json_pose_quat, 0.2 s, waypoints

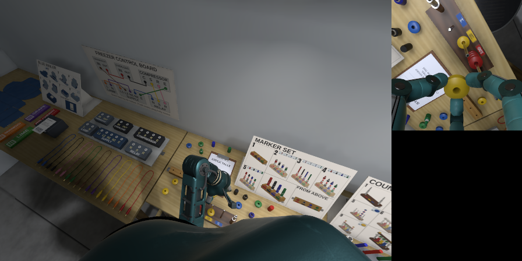R 237 -233 990, 0 0 -100, 57 82 0, 28, tips 0 -22 152, 19 11 152, -20 11 152. Base. Head -35 52. Camera 91 -43 1687, 51 -35 -79, -57 -82 0
{"arm": {"position": [0.237, -0.233, 0.990], "rotation": [0.000, 0.300, 0.954, -0.001], "gripper": 0.028, "thumb": [0.000, -0.022, 0.152], "index": [0.019, 0.011, 0.152], "middle": [-0.020, 0.011, 0.152]}, "base": [0.000, 0.000, 0.000], "head": [-0.610, 0.907]}

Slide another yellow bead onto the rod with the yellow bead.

{"arm": {"position": [0.235, -0.232, 0.990], "gripper": 0.013, "thumb": [0.000, -0.013, 0.148], "index": [0.006, 0.004, 0.146], "middle": [-0.007, 0.005, 0.146]}, "head": [-0.608, 0.907]}
